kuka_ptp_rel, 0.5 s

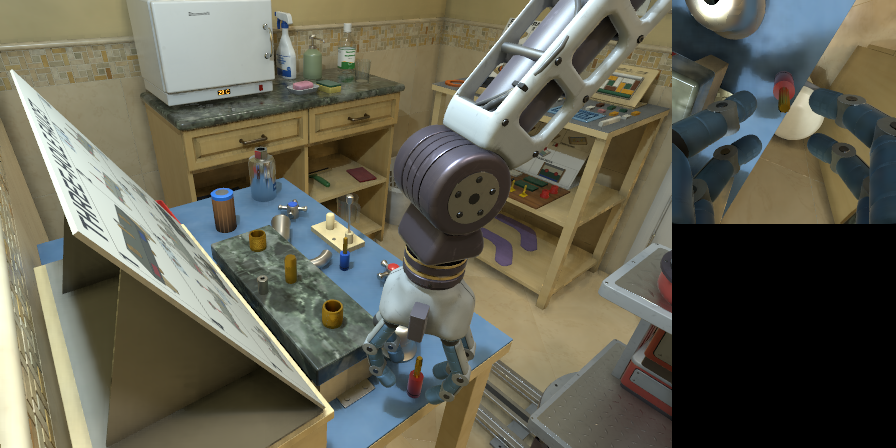R joints 19 31 111 0 38 -139, 773 -166 61, -1 0 -100, -50 87 1, 35, tips 18 -26 146, 18 25 147, -18 25 147, -18 -25 147. Torso joints 404. Base. Camera 1054 41 467, -52 -68 -52, -81 59 3

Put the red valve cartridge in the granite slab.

PTP_REL {A1 -0.02, A2 0.12, A3 0.01, A4 0.00, A5 -0.12, A6 0.02}
GRIP(26.6)
SET_thumb({thumb_x 0.0, thumb_y 4.0, thumb_z 1.0})
SET_index({index_x 0.0, index_y -6.3, index_z 0.3})
SET_middle({middle_x 0.0, middle_y -6.2, middle_z 0.3})
SET_ring({ring_x 0.0, ring_y 5.2, ring_z 0.3})
